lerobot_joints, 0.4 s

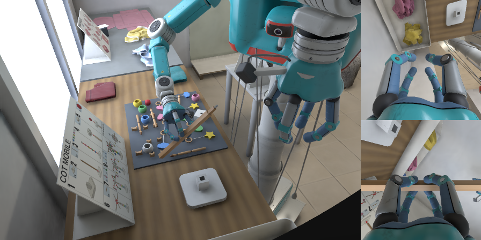R joints 37 46 -65 90 -36 8 97, 502 -98 205, 47 82 -32, 29 20 94, 20, tips 0 -17 122, 17 0 122, 0 17 122, -17 0 122. L joints 96 39 -68 43 -87 103 -65, 604 256 495, 0 0 -100, 0 -100 0, 30, tips 0 22 123, 22 0 123, 0 -22 123, -22 0 123. Torso joints 636. Base. Camera 946 348 771, -55 -56 -62, -68 73 -6
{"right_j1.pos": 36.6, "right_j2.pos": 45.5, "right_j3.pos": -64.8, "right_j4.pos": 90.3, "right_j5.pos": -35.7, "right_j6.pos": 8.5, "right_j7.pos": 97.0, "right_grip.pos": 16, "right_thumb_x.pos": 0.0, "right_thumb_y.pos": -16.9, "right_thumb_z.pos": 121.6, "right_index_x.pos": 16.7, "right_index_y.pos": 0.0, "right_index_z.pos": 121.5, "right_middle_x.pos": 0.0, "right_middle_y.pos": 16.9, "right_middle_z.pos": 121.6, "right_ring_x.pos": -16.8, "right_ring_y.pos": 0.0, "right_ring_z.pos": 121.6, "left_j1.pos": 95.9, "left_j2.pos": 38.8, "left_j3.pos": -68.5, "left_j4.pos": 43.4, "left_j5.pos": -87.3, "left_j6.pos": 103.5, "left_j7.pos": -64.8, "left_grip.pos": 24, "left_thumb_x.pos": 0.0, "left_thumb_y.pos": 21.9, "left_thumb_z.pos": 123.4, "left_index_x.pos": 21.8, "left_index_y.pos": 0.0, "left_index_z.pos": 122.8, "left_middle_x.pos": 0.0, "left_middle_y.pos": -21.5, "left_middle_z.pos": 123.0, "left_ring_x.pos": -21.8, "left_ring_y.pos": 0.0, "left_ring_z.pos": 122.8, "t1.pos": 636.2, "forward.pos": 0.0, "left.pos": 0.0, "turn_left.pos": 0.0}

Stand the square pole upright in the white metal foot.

{"right_j1.pos": 25.1, "right_j2.pos": 28.6, "right_j3.pos": -50.0, "right_j4.pos": 81.2, "right_j5.pos": -25.7, "right_j6.pos": 16.1, "right_j7.pos": 97.4, "right_grip.pos": 5, "right_thumb_x.pos": 0.0, "right_thumb_y.pos": -4.4, "right_thumb_z.pos": 115.3, "right_index_x.pos": -2.6, "right_index_y.pos": 0.0, "right_index_z.pos": 111.0, "right_middle_x.pos": 0.0, "right_middle_y.pos": -1.8, "right_middle_z.pos": 111.7, "right_ring_x.pos": 2.0, "right_ring_y.pos": 0.0, "right_ring_z.pos": 111.7, "left_j1.pos": 95.9, "left_j2.pos": 38.7, "left_j3.pos": -68.5, "left_j4.pos": 43.3, "left_j5.pos": -87.3, "left_j6.pos": 103.5, "left_j7.pos": -64.8, "left_grip.pos": 24, "left_thumb_x.pos": 0.0, "left_thumb_y.pos": 21.9, "left_thumb_z.pos": 123.5, "left_index_x.pos": 22.1, "left_index_y.pos": 0.0, "left_index_z.pos": 122.8, "left_middle_x.pos": 0.0, "left_middle_y.pos": -22.0, "left_middle_z.pos": 122.7, "left_ring_x.pos": -22.0, "left_ring_y.pos": 0.0, "left_ring_z.pos": 122.8, "t1.pos": 636.2, "forward.pos": 0.0, "left.pos": 0.0, "turn_left.pos": 0.0}
